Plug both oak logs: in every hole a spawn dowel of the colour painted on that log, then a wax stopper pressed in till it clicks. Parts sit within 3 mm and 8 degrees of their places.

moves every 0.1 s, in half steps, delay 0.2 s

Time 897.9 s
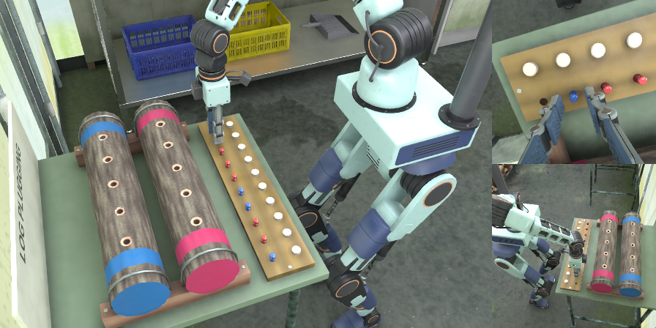C545 R478708487500600500536500407034e527578530

R500512500
hold
hold
hold
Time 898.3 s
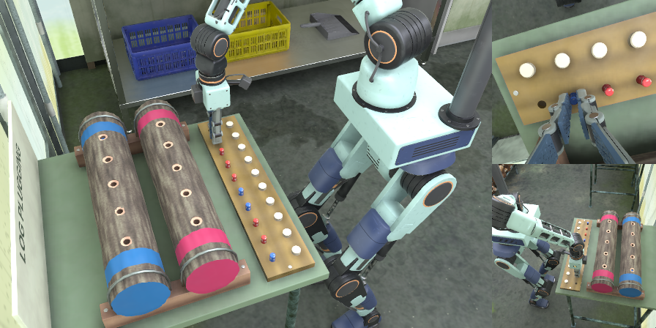C545 R478709487500600500536500407011e526579530

R500502500500500500496
R500502500500500500504
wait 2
R500488500
R500472500
R499448498
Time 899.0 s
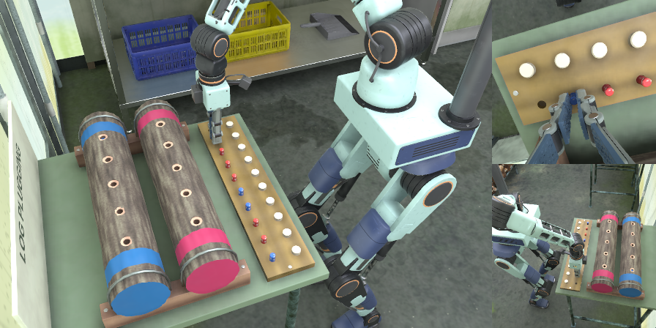C545 R478709487500600500536500407011e527579530

R496430495
R486414488
R475408480
R460414467e503478475
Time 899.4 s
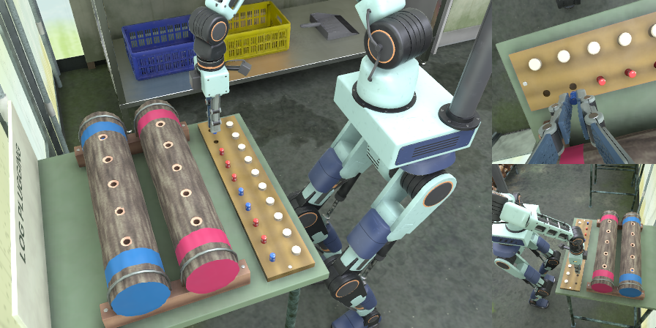C545 R477694486500600500536500407011e533572529

R447424455e483488468
R437440446
R428452441
R425466438
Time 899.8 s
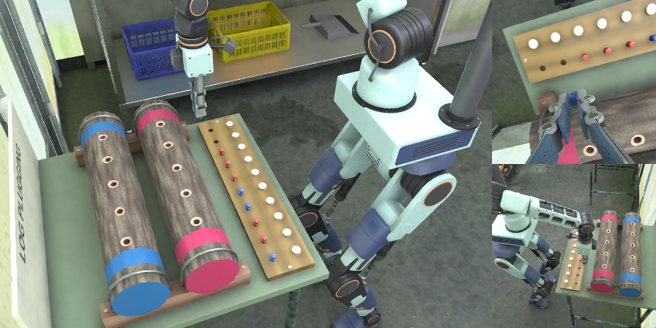C545 R466677477500600500536500407011e531569523

R422474437
R421482435
R420488433
R420496433499500503500
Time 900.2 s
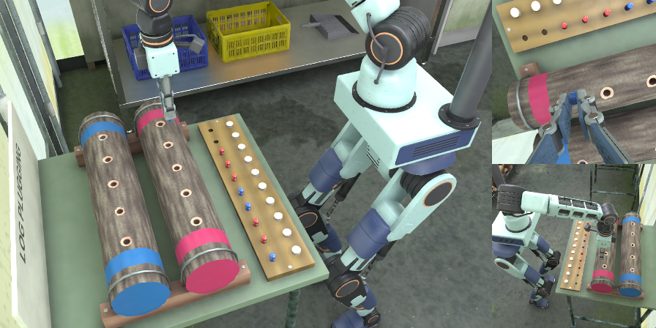C545 R449671463501600500536500407011e517576513

R421500435
R422506437
R425512440
R436516451
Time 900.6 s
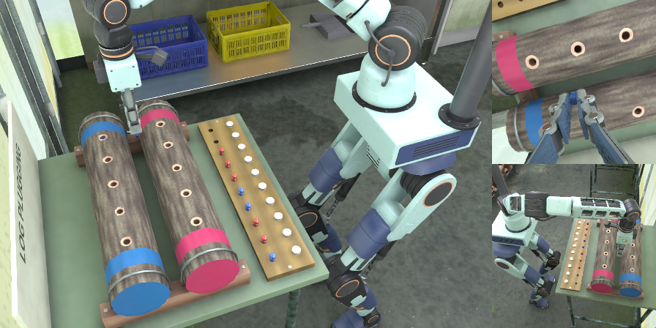C545 R432671449501600500536500407011e503587498

R452520462
R469520476
R485518489
R495510498
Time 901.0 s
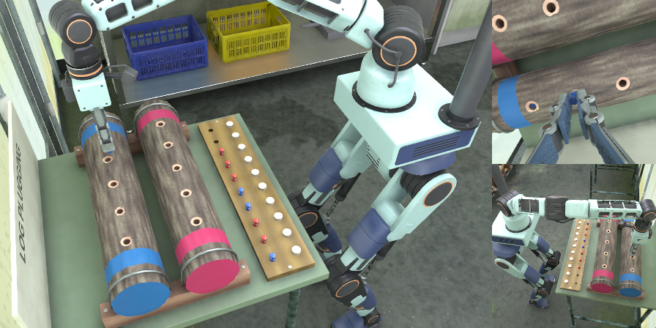C545 R421675440501600500536500407011e496598486

hold
R500500500
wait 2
R500504500
R500510500
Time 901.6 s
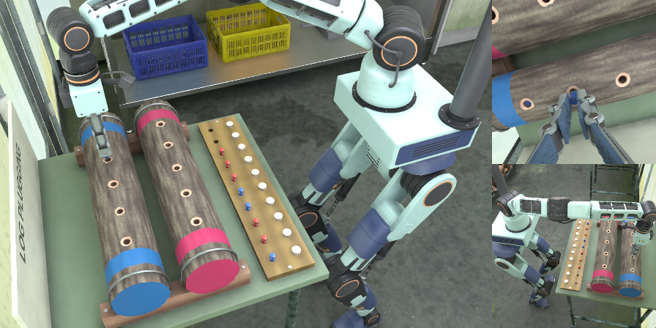C545 R421676440500600500536500407011e496599485

R500514500
R500516500
R500518500
R500518500
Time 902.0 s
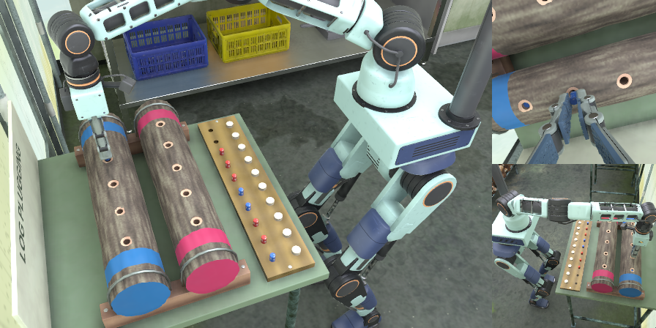C545 R421679440500600500536500407011e495600486

R500518500
hold
R500498500
hold
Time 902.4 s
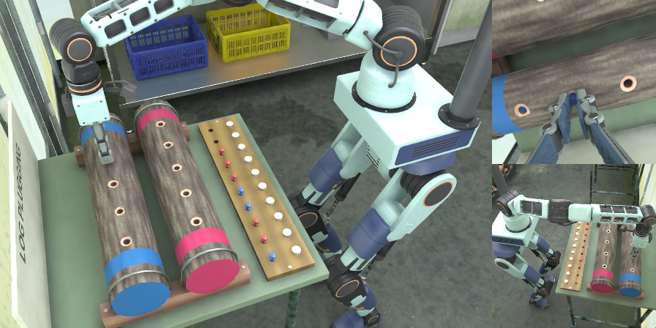C545 R421682440500600500536500407011e495601486

R500500500500500500510
R500500500
hold
hold
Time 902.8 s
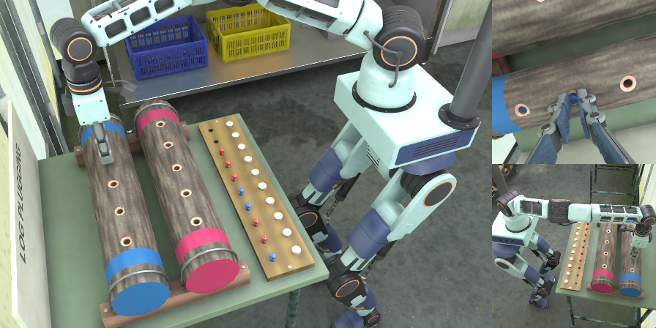C545 R421682440500600500536500407021e495601486

R500498500500500500513
R503488501
R509474505
R529466518
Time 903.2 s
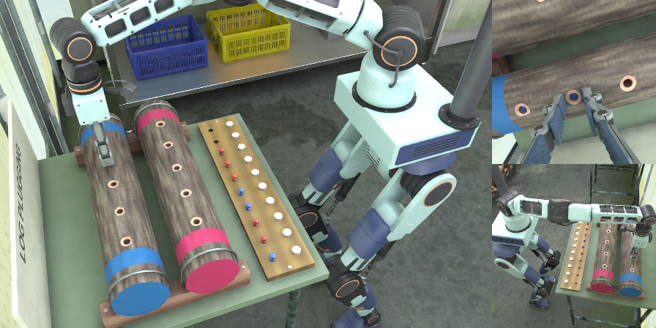C545 R421681440500600500536500407034e495600486

R552466532e533440553
R574476543e546430570
R588490550e555432575
R593500552
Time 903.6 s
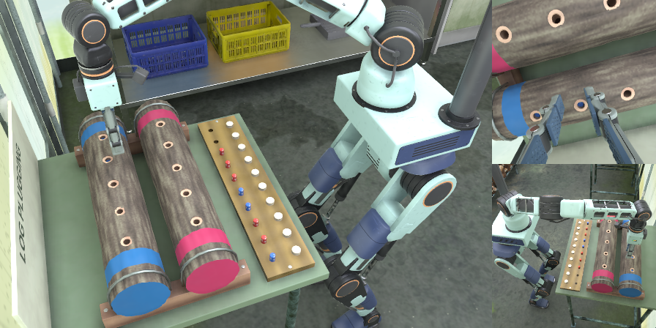C545 R431674446499600500536501407034e502588497

R594506554
R593512552
R590518551
R588524550
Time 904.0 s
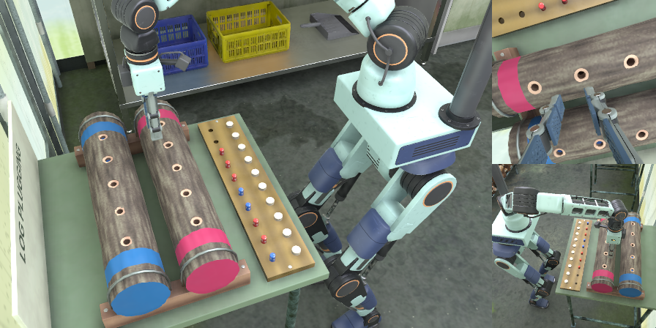C545 R452675458499600500536501407034e516576511

R588532550
R583542548
R577552544
R563566537
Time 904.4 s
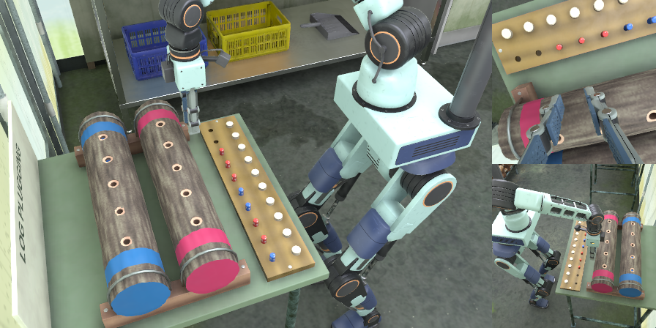C545 R471682469499600500536500407034e529569520

R549578530
R531576517
R515564509
R505546502
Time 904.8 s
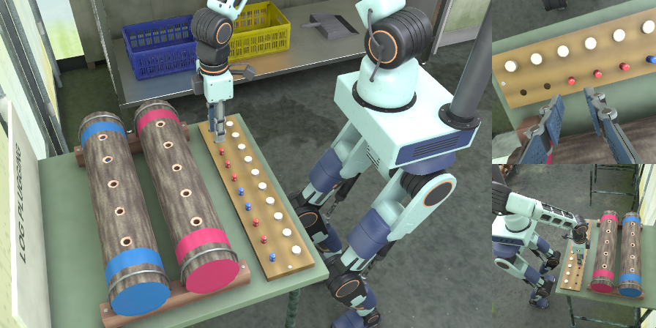C545 R482697475500600500536500407034e529571524

R503528501e484510492
R502512499
R500504500
hold
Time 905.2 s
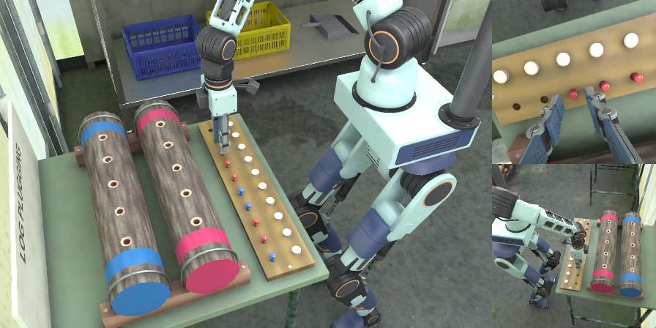C545 R483705475500600500536500407034e525574523

hold
R498508501
R498516501
R500516500
R501512502500500500474
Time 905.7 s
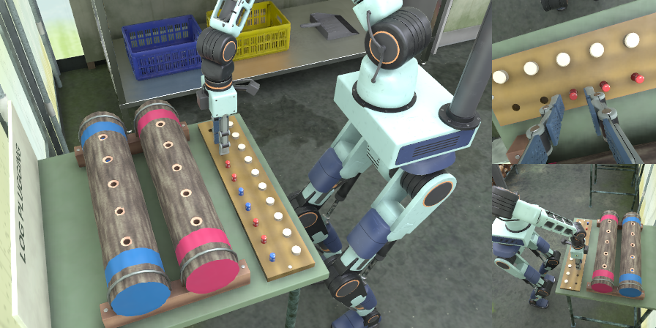C545 R483706476500600500536500407034e524575523

R501512502
R500512500
hold
R500502500
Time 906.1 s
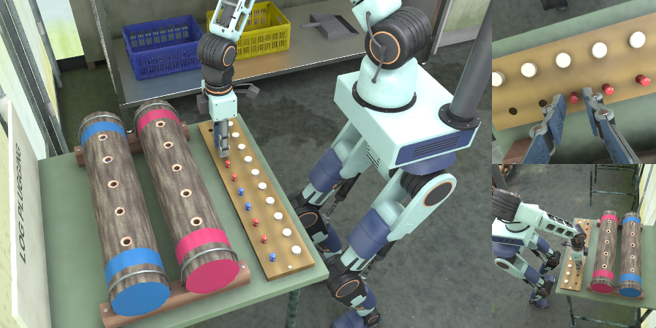C545 R483709476500600500536500407016e523576523

hold
R500502500500500500497
R500500500500500500497
R500490500500500500504
R500476500
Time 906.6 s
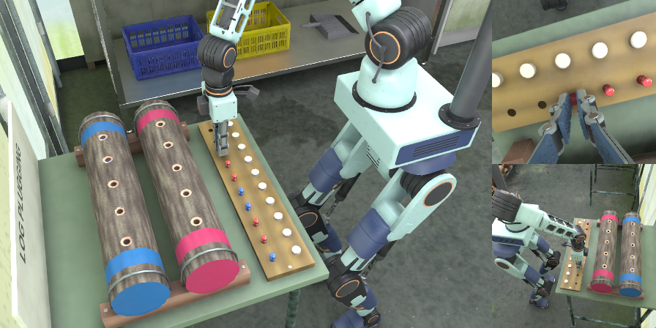C545 R483709476500600500536500407011e523576523

R497454499
R491436499
R480422498
R466414497
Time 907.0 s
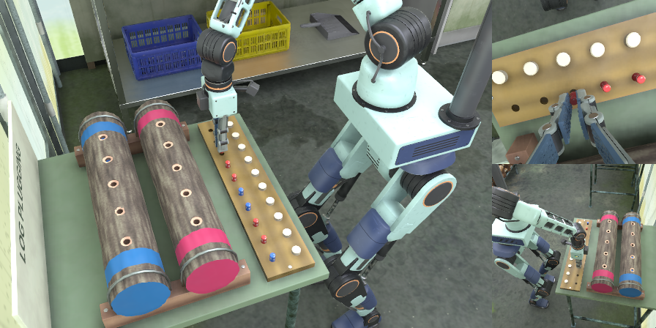C545 R482702476500600500536500407011e528572524

R452418494
R438426491
R426436489
R419448488
